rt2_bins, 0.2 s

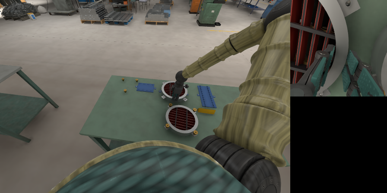R 569 -521 60, 1 0 -100, -84 54 -1, 27. Base. Camera 121 -33 777, 60 -27 -76, -41 -91 0

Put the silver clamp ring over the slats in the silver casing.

0 128 128 128 129 129 128 168 128 128 128
